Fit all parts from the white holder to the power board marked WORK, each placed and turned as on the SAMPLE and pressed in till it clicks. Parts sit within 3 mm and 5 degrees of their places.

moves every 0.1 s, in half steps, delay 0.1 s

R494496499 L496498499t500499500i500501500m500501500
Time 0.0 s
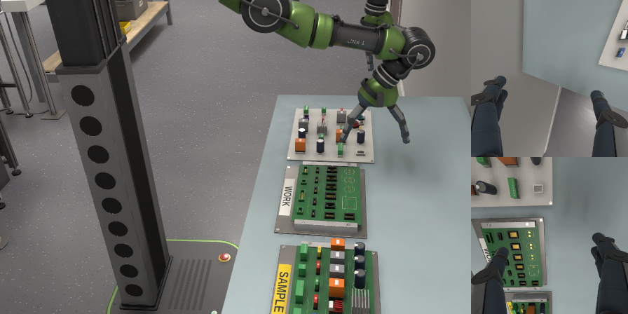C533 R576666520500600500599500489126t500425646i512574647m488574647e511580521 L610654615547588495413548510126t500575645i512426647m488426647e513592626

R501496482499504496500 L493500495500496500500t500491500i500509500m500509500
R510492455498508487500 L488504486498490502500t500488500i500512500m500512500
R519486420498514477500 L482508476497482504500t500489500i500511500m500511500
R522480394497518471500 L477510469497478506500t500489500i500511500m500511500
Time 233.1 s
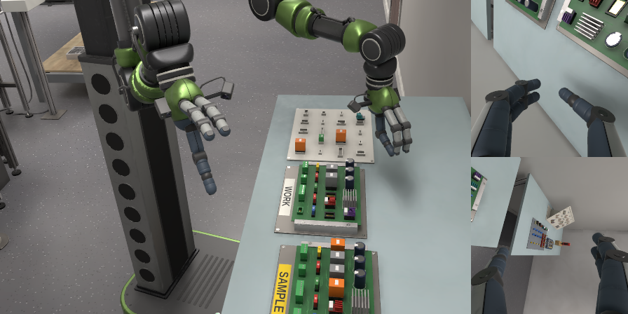C533 R487603408537541416516409462126t500425646i512574647m488574647e443617511 L583660497522579443473561575029t500523645i512478646m488478647e520594581

L522510547499456516500
L519512550499456516500
L517512550501456516500
L515512552501456516500
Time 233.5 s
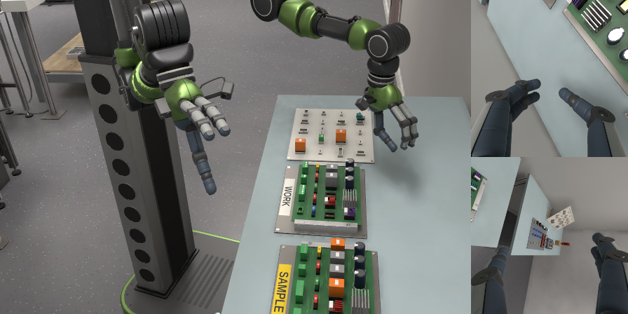C533 R487603408537541416516409462126t500425646i512574647m488574647e443617511 L587663505528581449449558564029t500523645i512478646m488478647e521596585

L515510552501456516500
L513512553503456517500
L508512554503456517500
L506514556505458517500
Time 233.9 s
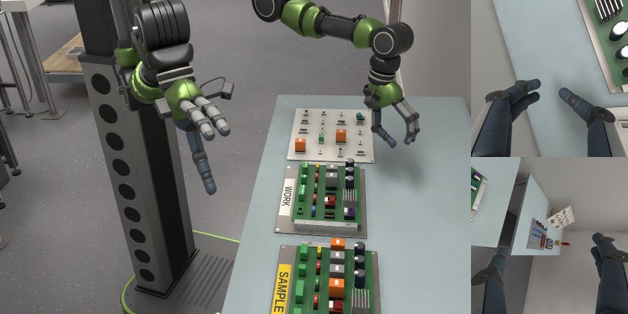C533 R487603408537541416516409462126t500425646i512574647m488574647e443617511 L589665513532585459428550548029t500523645i512478646m488478647e522597588

L504514558505458517500
L504512558505458517500
L500510557505456517500
L497510558507458518500
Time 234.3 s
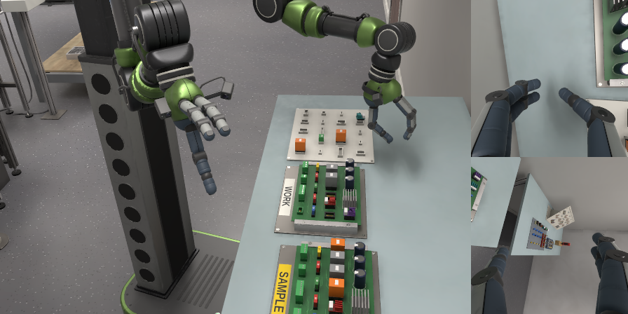C533 R487603408537541416516409462126t500425646i512574647m488574647e443617511 L590667522533589469415542532029t500523645i512478646m488478647e523599591

L495512558509458520500
L491510557509458520500
L491510559509458520500
L487508559509460520500
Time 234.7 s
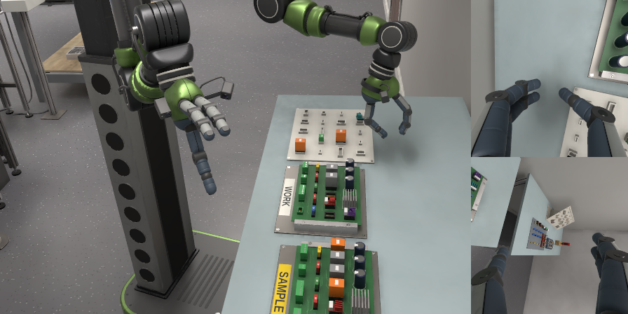C533 R487603408537541416516409462126t500425646i512574647m488574647e443617511 L589669532529594481405531510029t500523645i512478646m488478647e523600594

L485508560510460520500
L481506558510460522500
L479506557512460523500
L479504557512460523500
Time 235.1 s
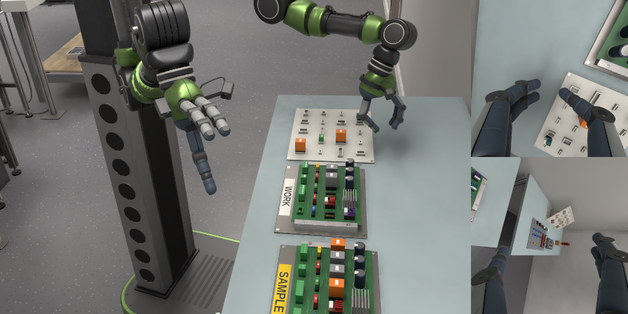C533 R487603408537541416516409462126t500425646i512574647m488574647e443617511 L587671542520598493403519488029t500523645i512478646m488478647e523602598

L475502556512462523500
L473500556512462523500
L472500552512466523500
L481498537509476516500
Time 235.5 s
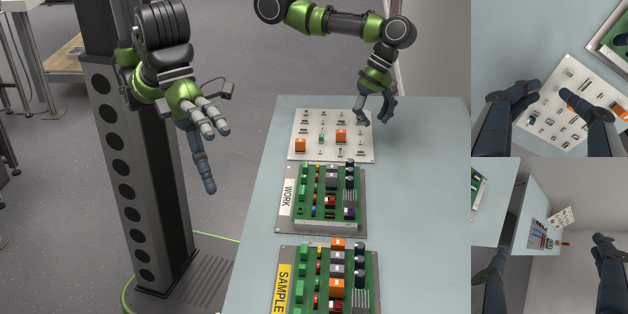C533 R487603408537541416516409462126t500425646i512574647m488574647e443617511 L583672552507600504406508467029t500523645i512478646m488478647e523603602

hold
L495498507502496502500
L498500502
hold
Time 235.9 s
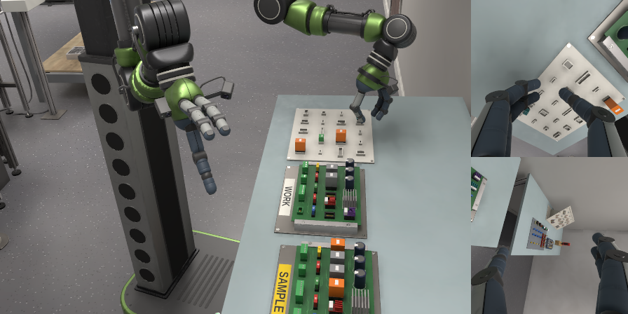C533 R487603408537541416516409462126t500425646i512574647m488574647e443617511 L581672555501600507409504459029t500523645i512478646m488478647e523604603

B500501500
B498507498
B495520494
B491534489
B489546485
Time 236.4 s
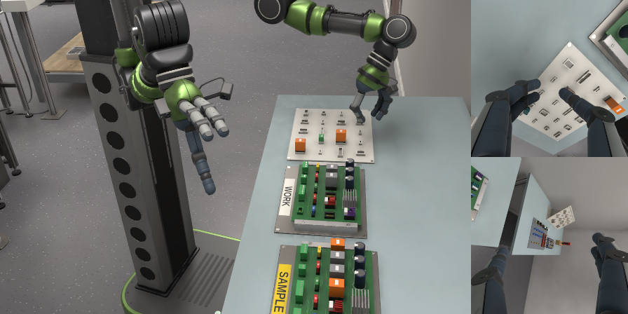C533 R486604410536541416516409462126t500425646i512574647m488574647e443617514 L581672556501600508408504460029t500523645i512478646m488478647e524604606

B487555482
B486559481
B485559481
B487555483
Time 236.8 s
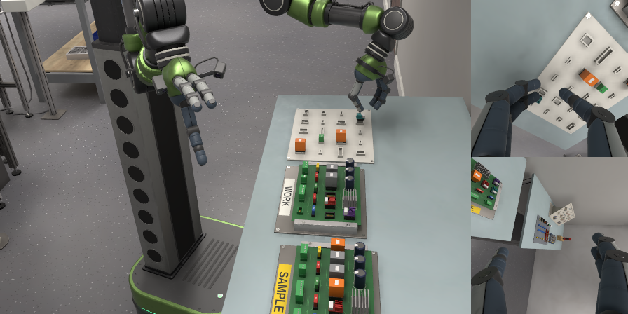C533 R481602432532541414514409462126t500425646i512574647m488574647e443617537 L583672573501600507407504465029t500523645i512478646m488478647e528604624

B489548485
B491536488
B494523492
hold
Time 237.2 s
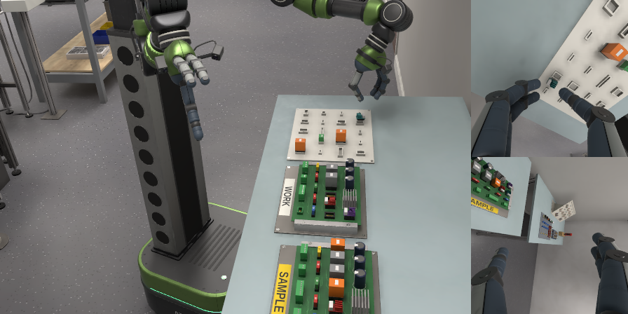C533 R478602453528541413512409461126t500425646i512574647m488574647e445617559 L587672588502600507405503469029t500523645i512478646m488478647e535604642

hold
hold
hold
hold
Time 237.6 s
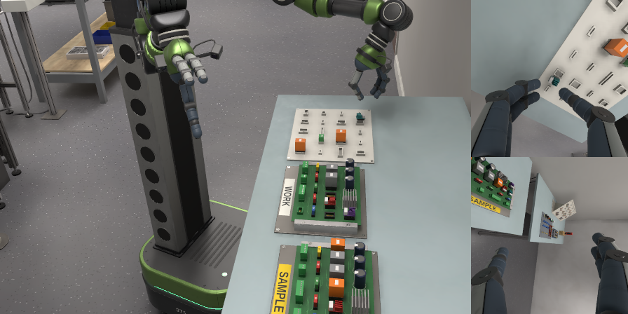C533 R477603452527541413512409461126t500425646i512574647m488574647e445617559 L587672588502600507405504470029t500523645i512478646m488478647e535604642

hold
hold
L499498504
hold
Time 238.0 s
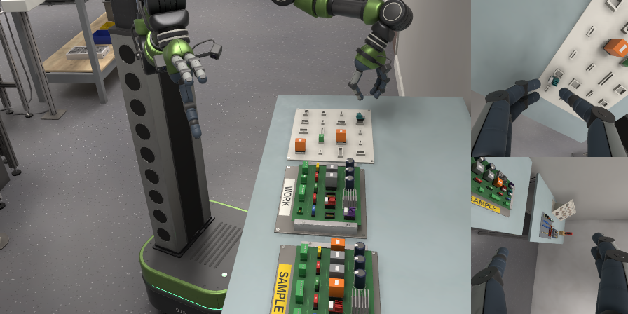C533 R478602453528541413512409461126t500425646i512574647m488574647e445617559 L587672589502600507405504469029t500523645i512478646m488478647e534604642

hold
hold
hold
hold
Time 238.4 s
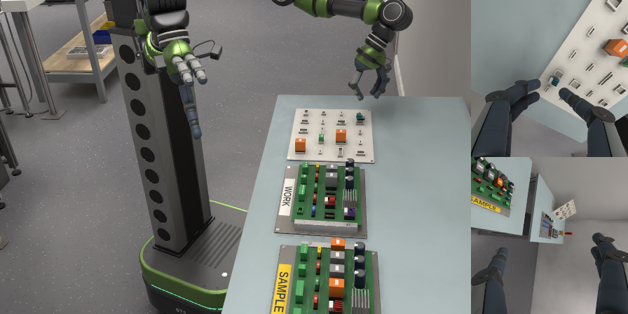C533 R477603452528541413512409461126t500425646i512574647m488574647e445617559 L587672588502600507405504470029t500523645i512478646m488478647e534604642

L494504509502502502500
L490512512503504505500
L484532519505506507500
L480552523506506509500
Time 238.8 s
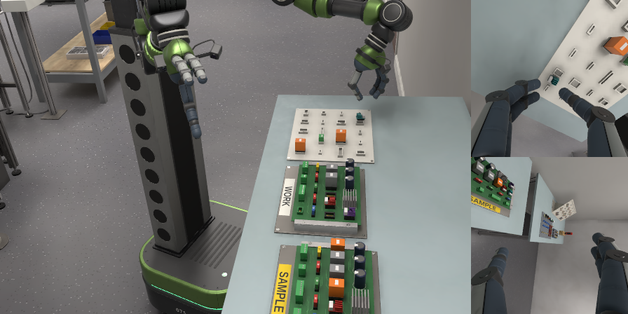C533 R477603452528541413512409461126t500425646i512574647m488574647e445617559 L586673589500600508404503471029t500523645i512478646m488478647e535604642

L482558521506506509500
L487552516505504507500
L494536511
L495522507
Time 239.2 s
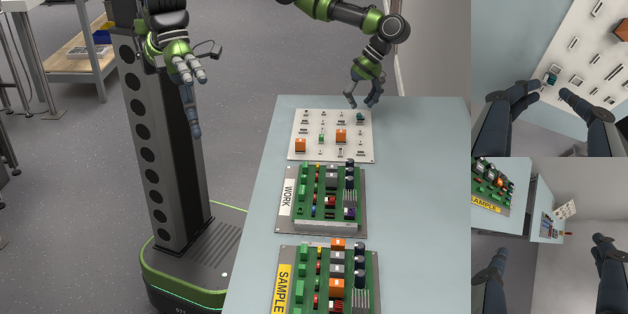C533 R477603452528541413512409461126t500425646i512574647m488574647e445617559 L583682592496599512404499474029t500523645i512478646m488478647e536602641

L497510504
hold
hold
hold
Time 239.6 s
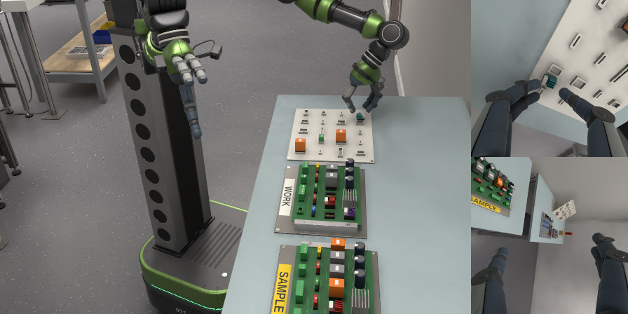C533 R477603452528541413512409461126t500425646i512574647m488574647e445617559 L583685593495599512403499474029t500523645i512478646m488478647e537601640

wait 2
L499508504
L499518506
L499524506
L499522504
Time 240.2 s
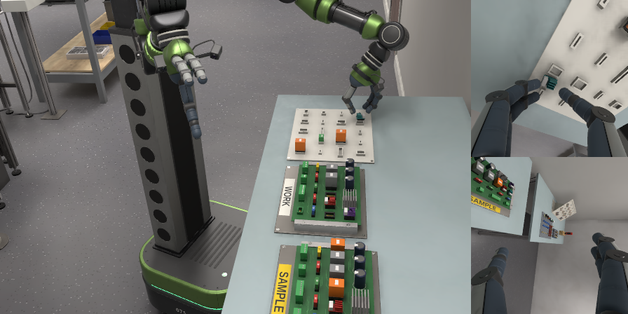C533 R477603452528541413512409461126t500425646i512574647m488574647e445617559 L583686593495599512403499474029t500523645i512478646m488478647e538601640

L499516504
L500510502
hold
hold
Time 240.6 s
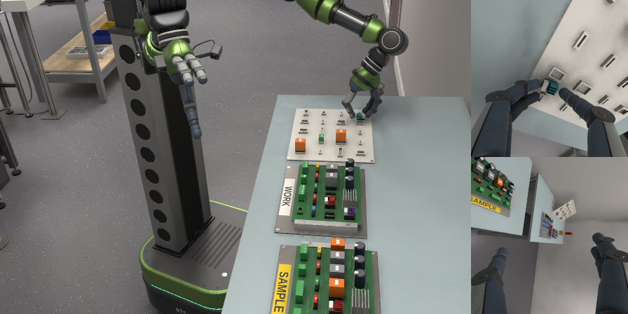C533 R478603452528541413512409461126t500425646i512574647m488574647e445617559 L583690593495599512403499474029t500523645i512478646m488478647e539600639

hold
Lt500496500i500504500m500505500
Li500505500m500506500
Lt500495500
Lt500495500i500505500m500506500
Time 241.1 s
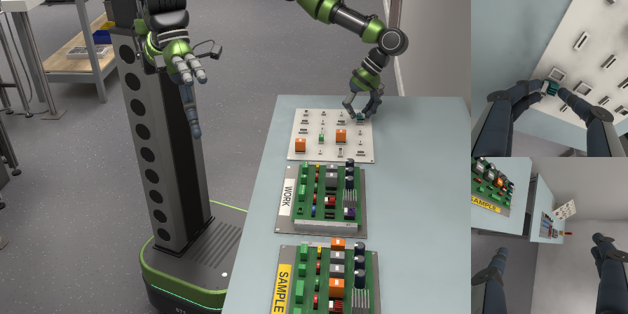C533 R477603452528541413512409461126t500425646i512574647m488574647e445617559 L583690593495599512403499474022t500520645i512481646m488482647e539599639

Lt500498500i500501500
Lt500498499i500503499m500502499
Lt500495498i500505498m500503498
Lt500493497i500507497m500504498
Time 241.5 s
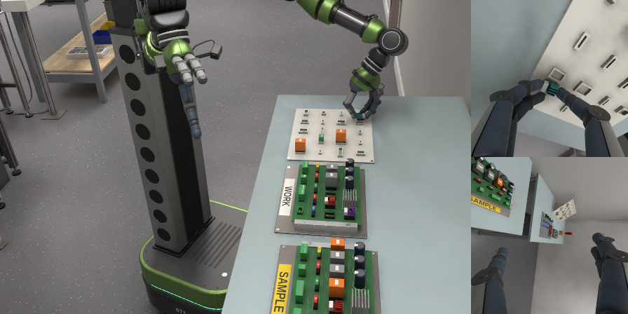C533 R477603452528541413512409461126t500425646i512574647m488574647e445617559 L583690593495599512403499474017t500518645i512482647m488486647e539599639

hold
L497492504t500493498i500508498m500503499
L497486504t500494498i500509497
L497474504
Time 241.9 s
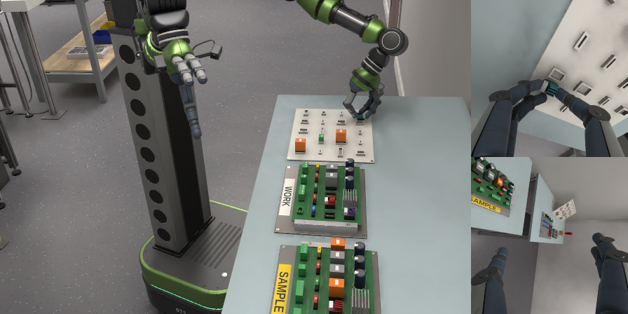C533 R478603452528541413512409461126t500425646i512574647m488574647e445617559 L583689593495599512403499474013t500516644i512481647m488490645e539600639

L500464502t500495499i500510497
L498452502
L500440502500500498500
L497434504494494491500
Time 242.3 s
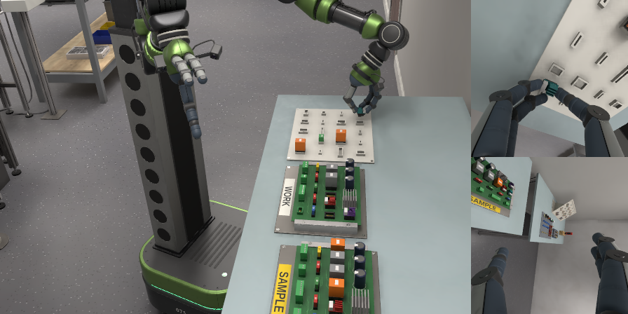C533 R477603452528541413512409461126t500425646i512574647m488574647e445617559 L583684593496599512403499474013t500516645i512482647m488491644e537602641

L497432504487486481500
L495432505482482476500
L495434503482484478500
L505452487484502479500
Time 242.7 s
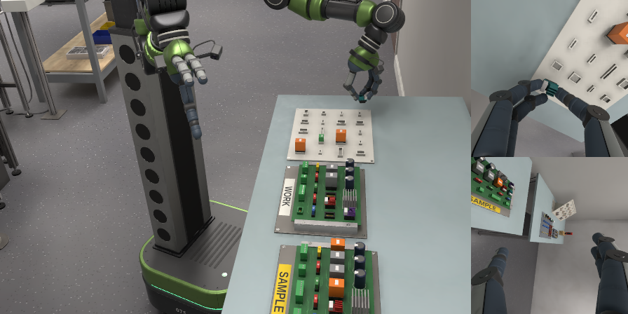C533 R477603452528541413512409461126t500425646i512574647m488574647e445617559 L583671593505600505406507467013t500516645i512482647m488491644e526610649

L514472466486520479500
L520488449488534477500
L521492443490540476500
L517490442490542476500
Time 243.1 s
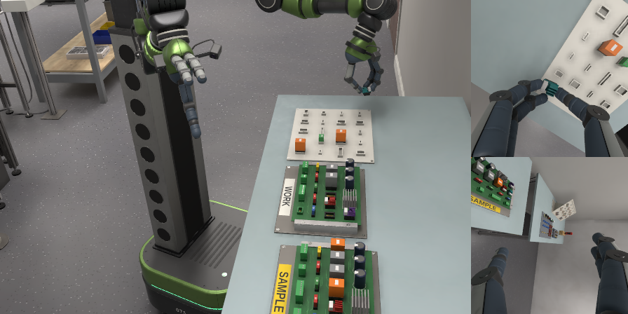C533 R477603452527541413512409461126t500425646i512574647m488574647e445617559 L585667588516599496405514474013t500516645i512482647m488491644e525610649

L512488445490542478500
L508488445492542478500
L508486445492542478500
L507486442492542478500
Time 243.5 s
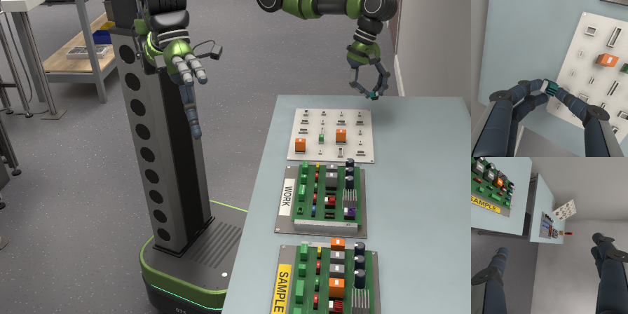C533 R477603452528541413512409461126t500425646i512574647m488574647e445617559 L588665576528595483404528500013t500516645i512482647m488491644e526608644

L504486444491542480500
L500486443493544480500
L496484444493544480500
L492484444495544481500
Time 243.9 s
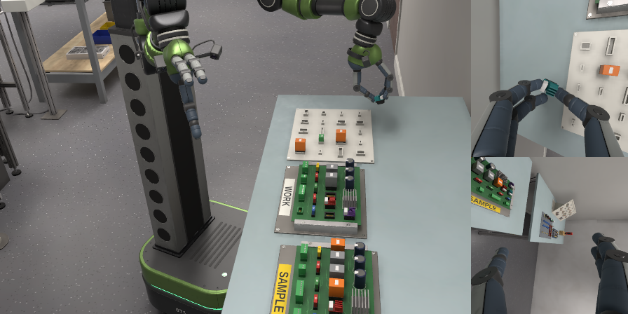C533 R477603452527541413512409461126t500425646i512574647m488574647e445617559 L589662565533590471411540523013t500516645i512482647m488491644e526607640

L492482446495544481500
L490482445495544481500
L487482447497544483500
L483484448497544483500
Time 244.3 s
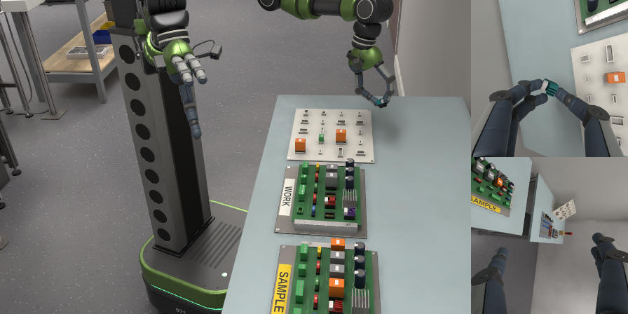C533 R477603452528541413512409461126t500425646i512574647m488574647e445617559 L588660556534586461423549541013t500516645i512482647m488491644e526605637

L481482450497544483500i500511497m500501500
L477484451499544484500
L477482451499544484500
L474482453501546484500
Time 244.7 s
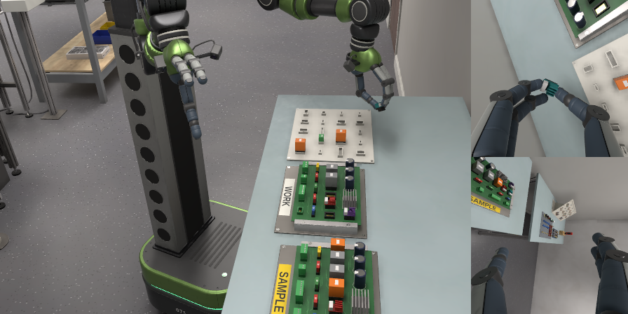C533 R477603452527541413512409461126t500425646i512574647m488574647e445617559 L585657547531582451442557558013t500516645i512482647m488491644e525604633

L474482454501546484500
L472484456501546484500
L469486458501544484500
L467484459503544484500
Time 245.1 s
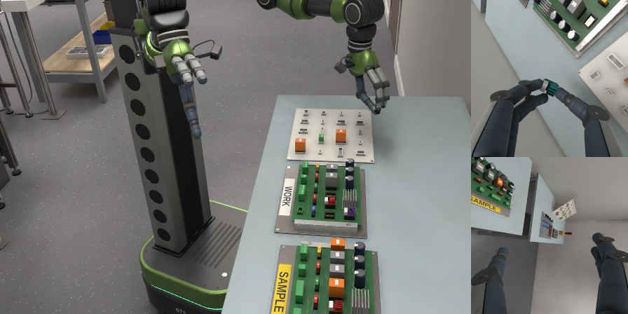C533 R477603452527541413512409461126t500425646i512574647m488574647e445617559 L579654537523579443469561573012t500516645i512482647m488492644e524601628

L467484461505544485500
L466484463505546485500
L464486465505546485500
L463486467505544485500
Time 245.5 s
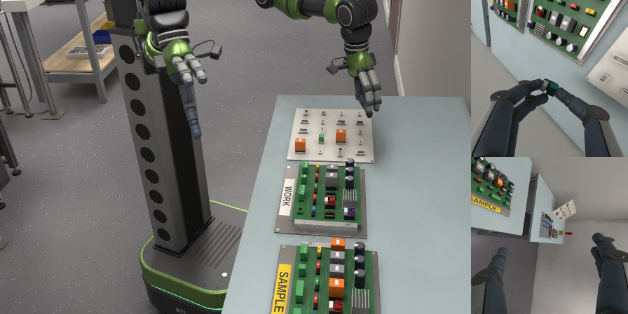C533 R477603452528541413512409461126t500425646i512574647m488574647e445617559 L573652530514579440495561579012t500516645i512482647m488492644e522599624

L463486469507544485500
L463488471507544485500
L462488473509544485500
L462488475509544485500
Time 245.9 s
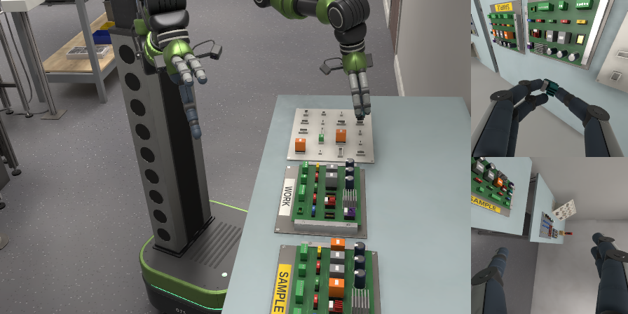C533 R477603452527541413512409461126t500425646i512574647m488574647e445617559 L567650524506580440519558579012t500516645i512482647m488492644e521598621

L462486477509544485500
L461488481511544486500
L463488481511544484500
L464488483511544484500
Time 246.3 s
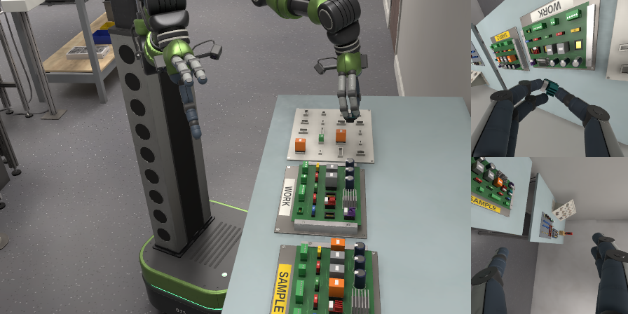C533 R477603452527541413512409461126t500425646i512574647m488574647e445617559 L561649520498583444544551574012t500516645i512482647m488492644e519596617

L464488483513544484500
L464488487513544486500
L464486487513542484500
L465486489513542484500
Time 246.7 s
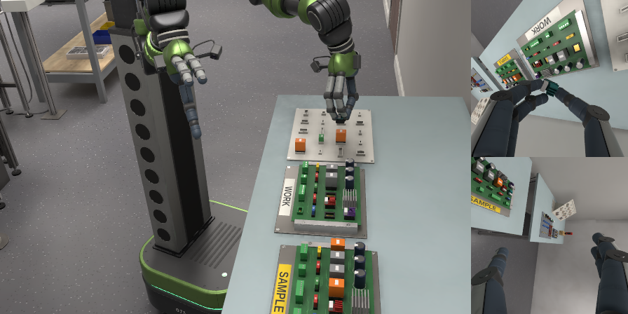C533 R477603452527541413512409461126t500425646i512574647m488574647e445617559 L554647517492588452567540562012t500516645i512482647m488492644e516594614

L467486490515542484500
L467486492517542485500
L469486494517542485500
L471484495517542483500
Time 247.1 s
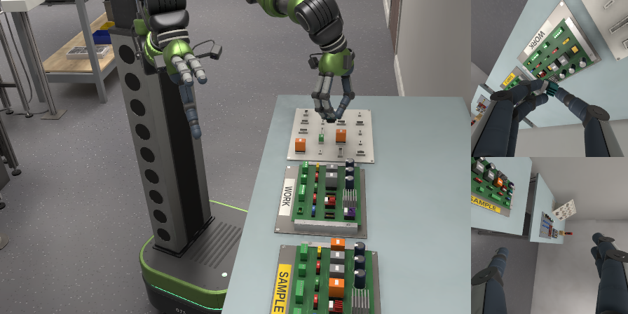C533 R477603452527541413512409461126t500425646i512574647m488574647e445617559 L549645515489592463584528546012t500516645i512482647m488492644e514592610

L472484497517542483500
L472482497517540483500
L474482497517540483500
L474480495520540481500
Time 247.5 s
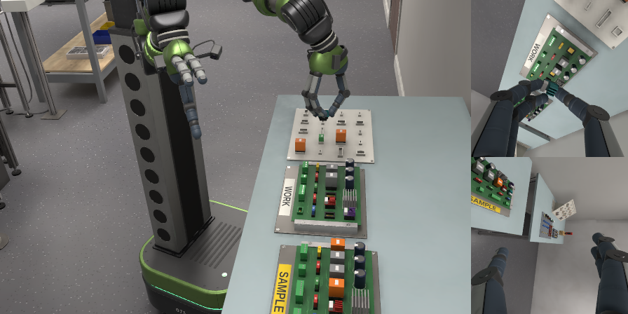C533 R477603452527541413512409461126t500425646i512574647m488574647e445617559 L544643514491597475595515525012t500516645i512482647m488492644e510590607

L478480498519538483500
L484486499512526488500
hold
Li500511496
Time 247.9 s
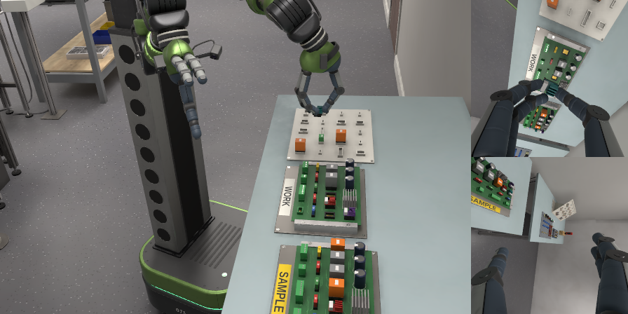C533 R477603452528541413512409461126t500425646i512574647m488574647e445617559 L540640513497599488600503504012t500516645i512482647m488492644e507587604

hold
L499496504500500500500
hold
B502494502
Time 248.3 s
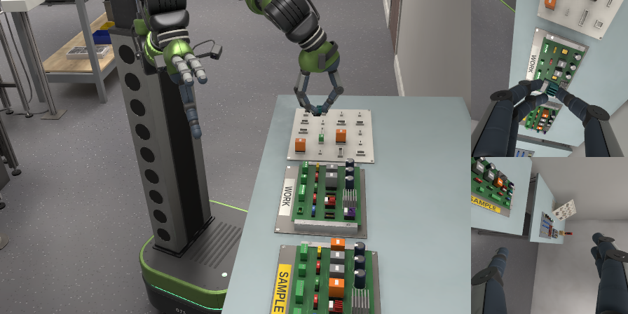C533 R478603452528541413512409461126t500425646i512574647m488574647e445617559 L540640513497599488600503503012t500516645i512482647m488492644e507587605

B504484505
B508472510
L497502493 B511463513
B513455515
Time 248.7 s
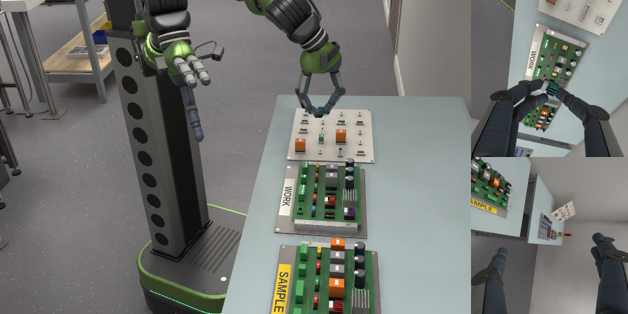C533 R480602444530541414513409462126t500425646i512574647m488574647e444617548 L541639506498599487600503506012t500516645i512482647m488492644e506587595

B514450516
B515448518
B515449518
B514453516
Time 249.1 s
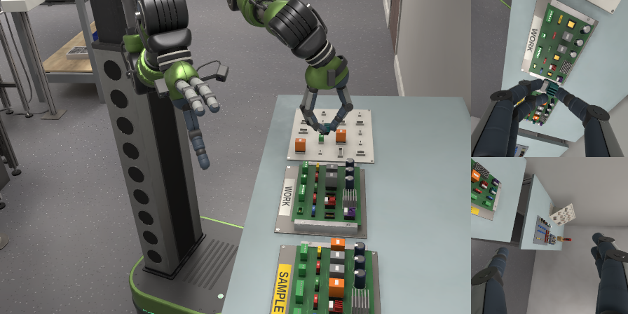C533 R484603422534541415515409462126t500425646i512574647m488574647e444617527 L542640487498599488599503511012t500516645i512482647m488492644e502587576

B512459514
B509468511
B506478508
B503489504
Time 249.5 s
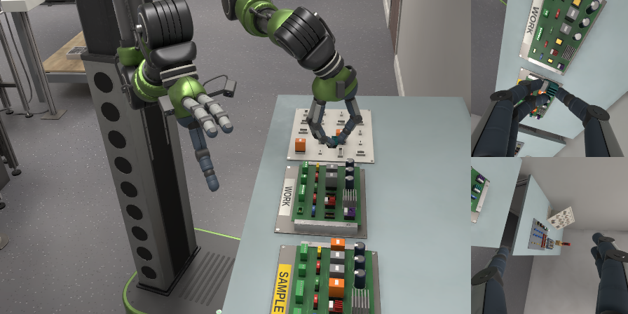C533 R488603409537541417516409462126t500425646i512574647m488574647e444617514 L544640477499599488599503514012t500516645i512482647m488492644e501588566

hold
hold
hold
hold
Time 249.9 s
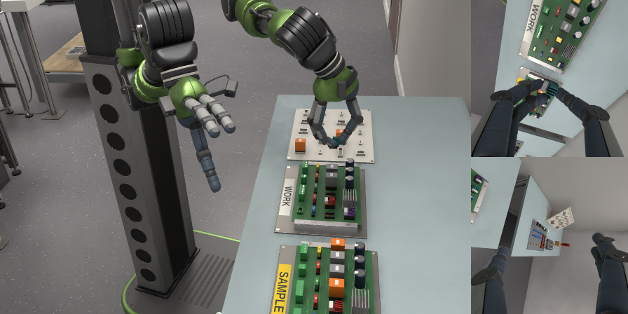C533 R488602410537541416516409463126t500425646i512574647m488574647e444617512 L544639477499599487599503514012t500516645i512482647m488492644e501588564

hold
hold
hold
hold
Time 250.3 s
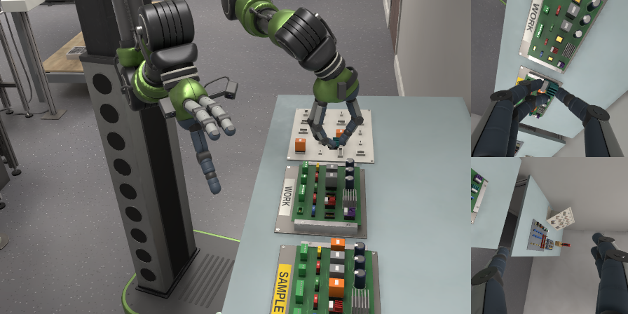C533 R488603408537541417516409462126t500425646i512574647m488574647e444617511 L544640476499599488599503514012t500516645i512482647m488492644e501587563

hold
R499498506 L499498506
R500510502e501510496 L500508502e501506496
R498526500e501526496 L498524500e501522496
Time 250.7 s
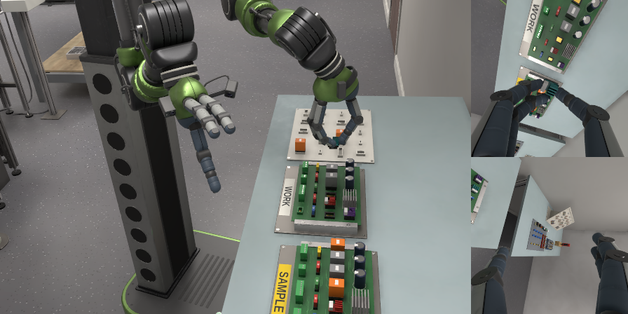C533 R488603409537541417516409463126t500425646i512574647m488574647e444617512 L544640477499599488599503514012t500516645i512482647m488492644e501587563

R498542502e500542498 L498542502e501540496
R498554502e500550502 L498556502e500548498
R499560504e497554506 L499562504e500550498
R499556504e499552504 L499558504e500550498
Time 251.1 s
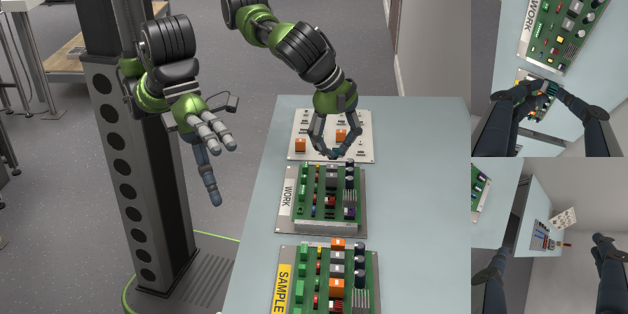C533 R488612409537541417516409462126t500425646i512574647m488574647e444625512 L544649476499599488599503514012t500516645i512482647m488492644e501595563

R499550504e500552500 L499552506e500548498
R499550504e500550498 L499550504e500548498
R497548504e500550498 L499548504e501548496
R497548504e500550498 L500548502e501548496
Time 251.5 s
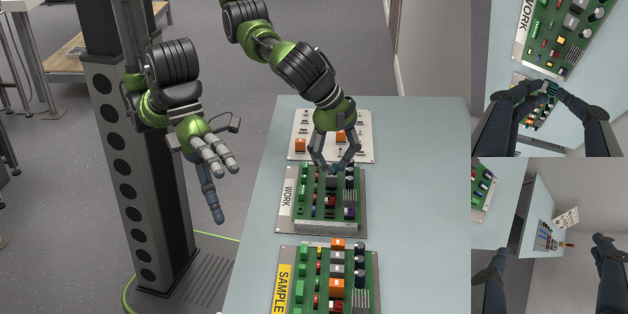C533 R488622409537541417516409463126t500425646i512574647m488574647e443634512 L544659476499599488599503514012t500516645i512482647m488492644e501604563

R497548504e500550498 L500548502e501548496
R499548504e501550496 L498548502e501548496
R499540504e503550492 L497540504e500548498
R499526504e504540489 L497526504e500538498
